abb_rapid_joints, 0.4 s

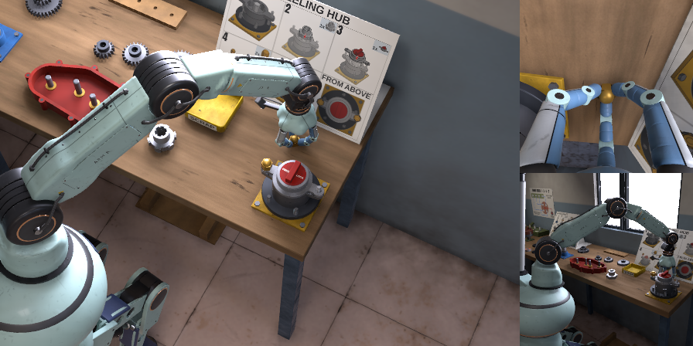R joints 28 47 70 6 54 -15, 520 -297 20, -1 0 -100, 96 -29 -1, 16, tips 0 -16 146, 15 8 146, -14 7 146. Torso joints 180. Base. Camera -426 -791 1834, 40 25 -88, 54 -84 1
MoveAbsJ [28.4,47.4,69.7,6.2,54.0,-14.7], vmax, fine, tool0;
g_MoveTo 16.2;
Set_thumb [0.0,-16.3,145.8];
Set_index [14.7,7.6,146.2];
Set_middle [-13.7,7.3,145.7];
Set_torso [180.0];
Set_base [0.0,0.0,0.0];

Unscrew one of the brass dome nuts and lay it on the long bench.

MoveAbsJ [28.4,47.6,69.6,6.2,53.8,-14.7], vmax, fine, tool0;
g_MoveTo 11.7;
Set_thumb [0.0,-17.1,145.6];
Set_index [15.5,8.4,146.0];
Set_middle [-14.7,8.2,145.7];
Set_base [-0.1,0.2,0.0];
